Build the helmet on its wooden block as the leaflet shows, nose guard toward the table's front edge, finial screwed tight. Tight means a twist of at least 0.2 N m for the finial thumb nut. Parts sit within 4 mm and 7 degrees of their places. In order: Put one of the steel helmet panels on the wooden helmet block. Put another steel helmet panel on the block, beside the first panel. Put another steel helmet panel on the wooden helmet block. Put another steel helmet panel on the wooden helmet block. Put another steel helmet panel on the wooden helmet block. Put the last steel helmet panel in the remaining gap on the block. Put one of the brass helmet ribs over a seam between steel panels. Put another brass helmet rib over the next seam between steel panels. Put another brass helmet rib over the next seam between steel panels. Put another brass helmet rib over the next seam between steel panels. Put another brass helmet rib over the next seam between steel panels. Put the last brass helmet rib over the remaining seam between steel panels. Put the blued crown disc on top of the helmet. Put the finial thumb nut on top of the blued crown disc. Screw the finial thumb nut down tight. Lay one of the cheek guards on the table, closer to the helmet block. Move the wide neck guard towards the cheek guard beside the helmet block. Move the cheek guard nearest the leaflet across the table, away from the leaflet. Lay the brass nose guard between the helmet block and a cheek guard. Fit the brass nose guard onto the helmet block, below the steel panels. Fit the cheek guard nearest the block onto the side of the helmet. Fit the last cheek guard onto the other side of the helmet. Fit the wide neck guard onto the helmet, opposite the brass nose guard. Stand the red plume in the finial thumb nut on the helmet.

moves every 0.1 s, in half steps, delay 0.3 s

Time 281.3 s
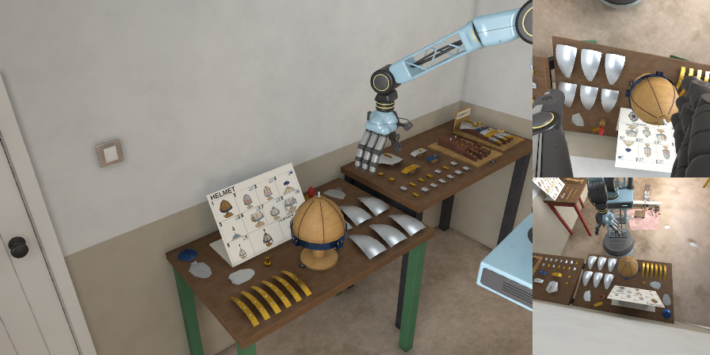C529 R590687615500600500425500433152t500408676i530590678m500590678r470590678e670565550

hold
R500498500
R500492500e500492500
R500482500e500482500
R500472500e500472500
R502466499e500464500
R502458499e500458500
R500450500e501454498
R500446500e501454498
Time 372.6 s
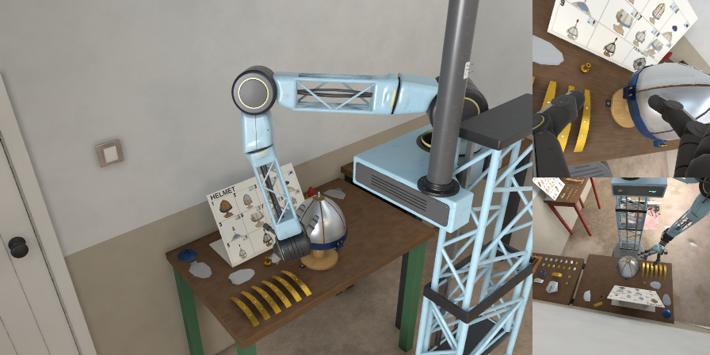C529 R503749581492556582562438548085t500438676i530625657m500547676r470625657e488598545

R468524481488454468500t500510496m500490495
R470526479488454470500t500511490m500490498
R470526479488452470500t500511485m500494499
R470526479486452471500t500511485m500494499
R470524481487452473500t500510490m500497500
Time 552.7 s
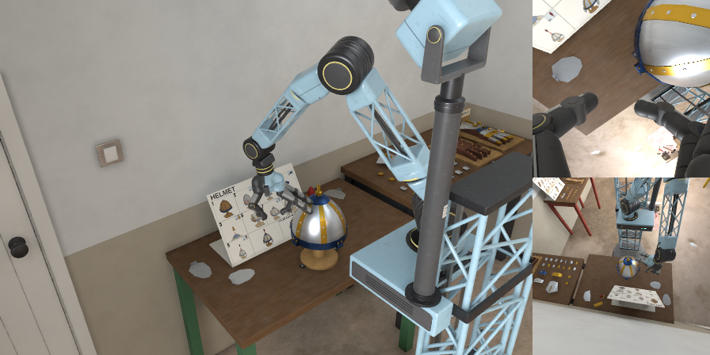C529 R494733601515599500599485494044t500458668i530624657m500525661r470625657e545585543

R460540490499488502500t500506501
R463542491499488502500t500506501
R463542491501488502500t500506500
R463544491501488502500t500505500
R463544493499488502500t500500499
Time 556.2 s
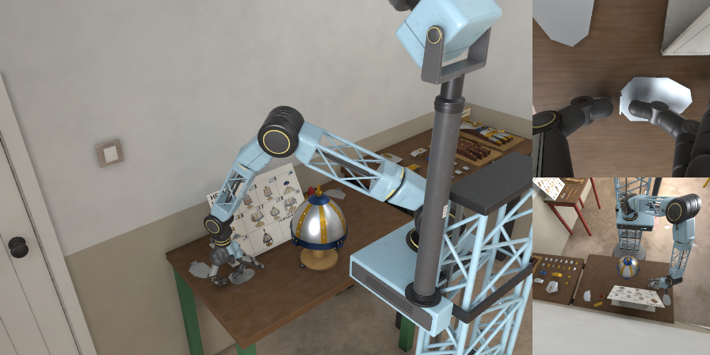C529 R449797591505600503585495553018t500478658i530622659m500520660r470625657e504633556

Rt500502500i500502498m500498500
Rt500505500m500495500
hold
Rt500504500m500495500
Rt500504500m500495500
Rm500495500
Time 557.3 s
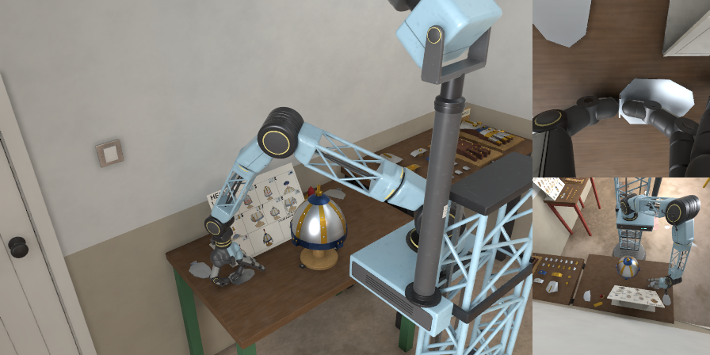C529 R449798591504600503585495552003t500485658i530622660m500511660r470625657e503634556

Rt500504496i500497502m500493495r500493506
Ri500493505m500492495r500493506
Rt500505497i500492506m500492496r500492506
Rt500505498i500495504r500492506
Ri500497502r500492506
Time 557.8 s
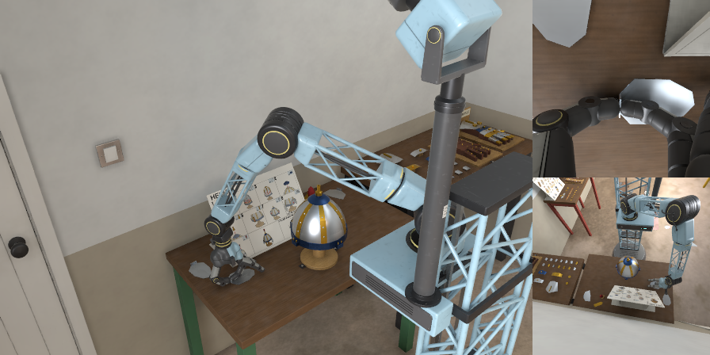C529 R449798591504600503585495552000t500487657i530618663m500508659r470620660e503634556

Rr500492505
R500498500t500505498r500492505
R500488500i500498501m500492496r500492505
R500472500r500492505
R505452497498502501500r500492505
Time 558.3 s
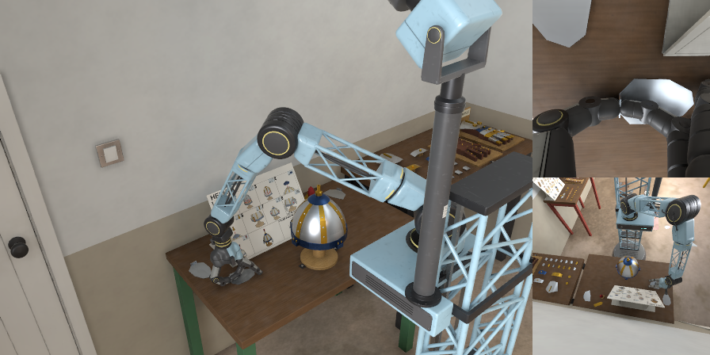C529 R449798591505600503585494552000t500487657i530610669m500507659r470609669e503634556

R515440488498506499500
R543442468494516493500
R568452453491528488500
R591460451489536482500
R600464457489538480500
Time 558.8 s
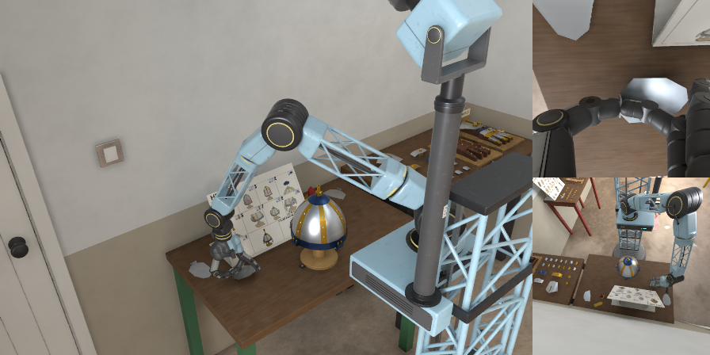C529 R451788589505600502586495550000t500487658i530603674m500508660r470599675e507627554

R609468465491540480500
R613470473491540480500
R613472474492538479500
R613474474492536479500e528466503
R613474473494536479500e527468501
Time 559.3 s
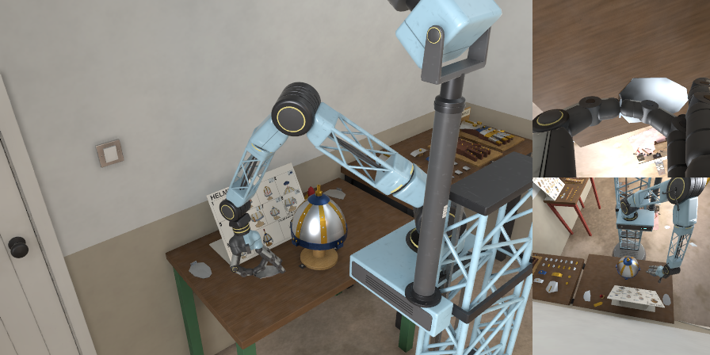C529 R476779578517598490597485520000t500487658i530602674m500508660r470598676e514614550

R612474469496536478500e526470497
R611474465496534478500
R610474463499534480500
R610476463499534480500
R612476460499534480500
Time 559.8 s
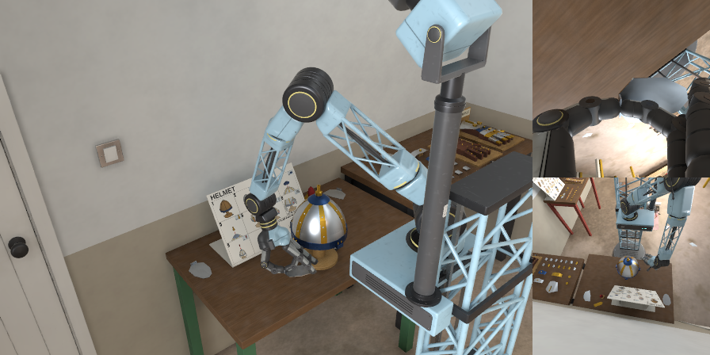C529 R504772570527594478595470490000t500487658i530602674m500508660r470598676e522605550

R611478467499538480500
R615480472499540480500
R616484486499544480500
R615490499499550482500
R608498517498554484500
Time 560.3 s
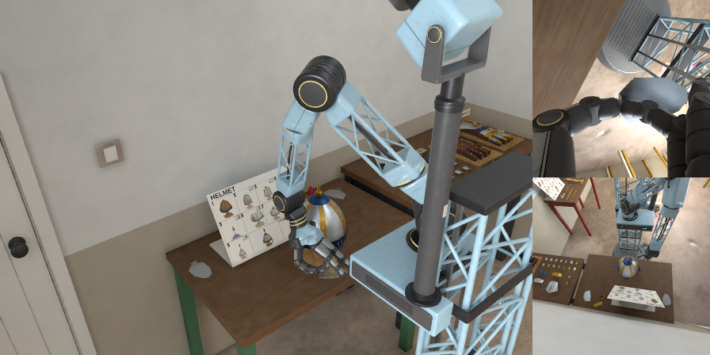C529 R532766560532589468581456461000t500487658i530602674m500508660r470598676e530597548

R597504532496556486500
R586512546495556489500e495532582
R578518554496556493500e476552573
R569522556499552496500e476560574
R561524558499548498500e499548591
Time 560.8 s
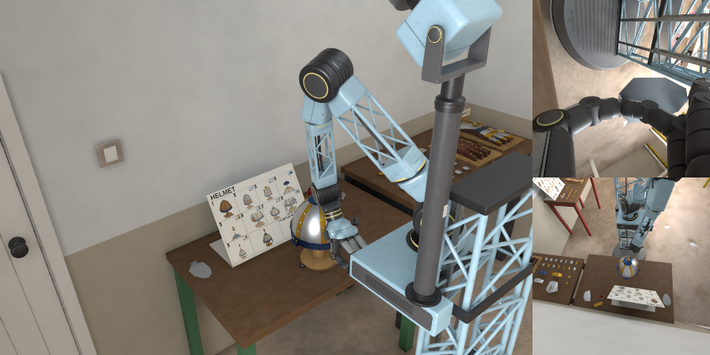C529 R560765563525584452549447431000t500487658i530602674m500508660r470598676e535596560

R557526560502546499500e524540605
R555530560506548500500e543536609
R553532561508550500500e550534605
R554534564512552499500
R556534570515554496500
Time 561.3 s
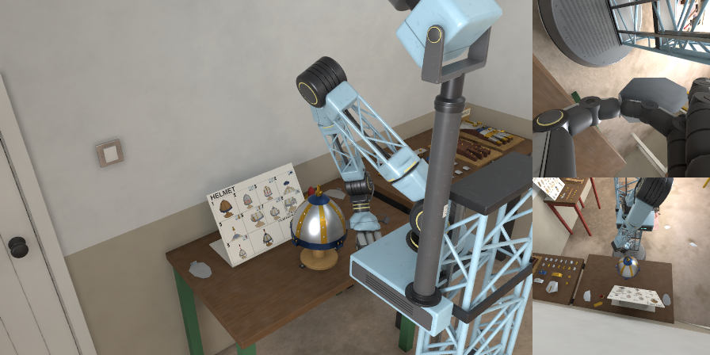C529 R576771577503583445513445417000t500487658i530602674m500508660r470598676e535608583

R556536572519554495500
R552534573521552492500
R550530574524552488500
R548526574525550483500
R548520574525548479500e518506514
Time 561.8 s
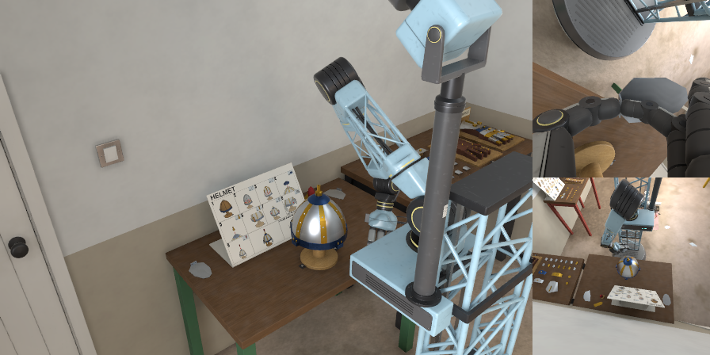C529 R590781595482590460471456415000t500487658i530602674m500508660r470598676e549615608

R550516572525546477500e503504505
R548510566523544475500m500491494r500500499e495502497
R543504555519538477500e490500492
R532500541514528482500e485500489
R517500526509518487500r500497501
